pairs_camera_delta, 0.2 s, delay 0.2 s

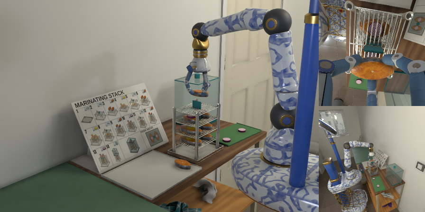R 170 -61 1602, 1 96 30, -46 -26 85, 45, tips 0 -29 146, 25 15 146, -29 17 147. Base. Camera 704, -1 -95 -30

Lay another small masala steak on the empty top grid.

position x=+12 y=+35 z=+28 rotation rx=+0.4 ry=+8.3 rz=+2.3 grip=-15 thumb thumb_x=+0 thumb_y=+5 thumb_z=-1 index index_x=-6 index_y=+0 index_z=-1 middle middle_x=+9 middle_y=-6 middle_z=-3 | base forward=+0 left=+0 turn_left=+0.0
